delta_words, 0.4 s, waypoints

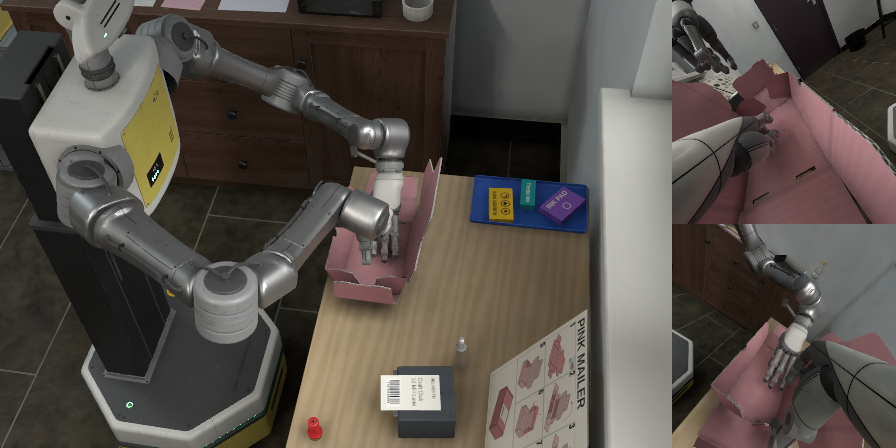R -14 1370 1108, -3 100 -7, 24 8 97, 32, tips 13 16 128, 17 80 123, 7 47 80, -11 43 71. L 15 1526 1285, 1 99 -11, 10 10 99, 33, tips 30 -104 101, 29 -155 104, 5 -153 123, -19 -156 106. Base. Camera 2259, -5 76 65, 100 6 0

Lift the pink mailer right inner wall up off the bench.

R right 10 down 17 away 45 tipaway 4 tipright 1 open 1t500500498i500499500m500500499r500500500 L right 5 up 40 away 80 tipaway 3 ccw 5 close 1t500500501i500500500m500496497r500500500 B500500500
